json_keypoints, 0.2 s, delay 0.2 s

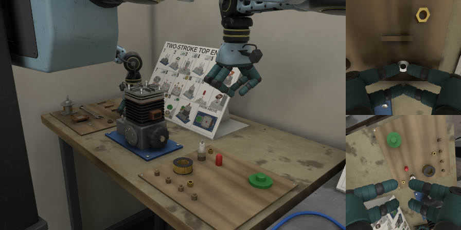R 382 -234 195, 0 1 -100, -87 50 0, 14, tips 19 -15 109, 19 15 109, -19 15 109, -19 -15 109. L 501 219 -6, 0 0 -100, 98 -21 0, 9, tips 19 12 109, 19 -13 109, -19 -7 107, -19 6 108. Base. Camera -278 -561 412, 74 57 -34, 61 -79 0
{"right": {"points": [381.6, -234.6, 314.7, 396.8, -242.4, 194.7, 367.2, -225.2, 194.7], "thumb": [18.6, -15.2, 109.0], "index": [18.6, 15.2, 109.1], "middle": [-18.6, 15.2, 108.8], "ring": [-18.6, -14.5, 108.9]}, "left": {"points": [501.1, 219.0, 114.0, 515.2, 215.7, -6.0, 486.8, 221.8, -5.9], "thumb": [18.6, 12.1, 109.0], "index": [18.6, -13.1, 109.3], "middle": [-18.6, -6.5, 107.5], "ring": [-18.6, 6.4, 107.7]}, "base": [0.0, 0.0, 0.000]}

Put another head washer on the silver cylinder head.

{"right": {"points": [381.5, -234.6, 314.8, 396.8, -242.4, 194.8, 367.1, -225.1, 194.8], "thumb": [18.6, -15.3, 108.9], "index": [18.6, 15.1, 109.2], "middle": [-18.6, 15.2, 108.7], "ring": [-18.6, -14.7, 109.0]}, "left": {"points": [494.1, 211.5, 167.2, 503.5, 208.6, 47.2, 484.2, 214.0, 47.2], "thumb": [18.6, 8.4, 106.9], "index": [18.6, -7.9, 106.1], "middle": [-18.6, -5.0, 106.2], "ring": [-18.6, 4.9, 106.4]}}
